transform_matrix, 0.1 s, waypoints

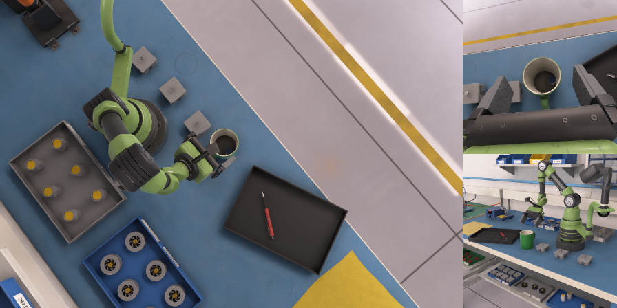R 243 -42 146, 54 57 -61, 73 -69 1, 94. Camera 302 -154 1052, -2 11 -99, 99 10 -1
matrix: 0.417 0.728 0.543 0.243 0.451 -0.685 0.572 -0.042 0.789 0.007 -0.615 0.146; gripper: 0.094

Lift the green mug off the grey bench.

matrix: 0.418 0.729 0.543 0.250 0.453 -0.685 0.571 -0.034 0.788 0.007 -0.616 0.108
